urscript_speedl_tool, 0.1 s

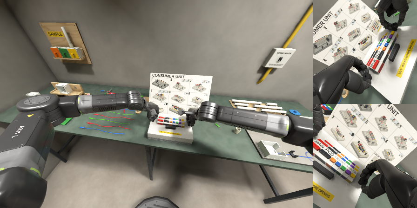R 197 487 402, 0 100 0, 7 0 100, 16, tips 7 31 123, 24 61 125, 6 64 123, -9 40 58, -21 40 53. L -23 485 439, 0 100 0, -65 0 -76, 17, tips 17 -31 124, 23 -63 125, 6 -63 124, -9 -40 58, -21 -40 53. Base. Head 10 39. Camera 573, 0 65 76, 100 0 0

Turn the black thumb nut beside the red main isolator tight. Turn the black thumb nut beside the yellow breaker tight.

speedl(in_tool([-0.007, 0.002, 0.000, 0.01, 0.01, 0.43]), a=5) # right
rq_move(252) # right
set_thumb([0.012, 0.008, -0.005]) # right
set_index([0.000, 0.000, 0.000]) # right
set_middle([0.000, 0.000, 0.000]) # right
set_ring([0.000, 0.000, 0.000]) # right
set_little([0.000, 0.000, 0.000]) # right
speedl(in_tool([0.003, -0.007, 0.001, -0.01, -0.01, 0.44]), a=5) # left
rq_move(249) # left
set_thumb([0.000, 0.000, 0.000]) # left
set_index([0.000, 0.000, 0.000]) # left
set_middle([0.000, 0.000, 0.000]) # left
set_ring([0.000, 0.000, 0.000]) # left
set_little([0.000, 0.000, 0.000]) # left
set_base([0.000, 0.000, 0.00])
set_head([0.00, 0.00])
